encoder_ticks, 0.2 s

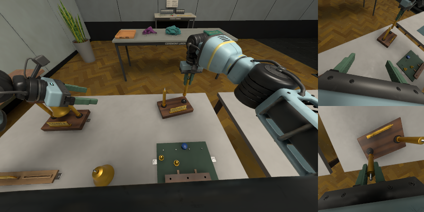R joints 111 11 -83 35 -96 93 -159, 675 -193 999, 0 0 -100, -5 100 0, 19. L joints 55 60 -15 124 -97 72 -2, 489 262 1085, 53 -55 -65, -72 -70 1, 90. Torso joints 453. Base. Camera 165 -3 1366, 67 -3 -74, -4 -100 0
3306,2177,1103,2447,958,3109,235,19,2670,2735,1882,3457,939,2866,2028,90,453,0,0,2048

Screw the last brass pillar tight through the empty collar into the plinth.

3302,2185,1102,2463,958,3107,243,14,2669,2735,1882,3457,939,2866,2028,90,453,0,0,2048
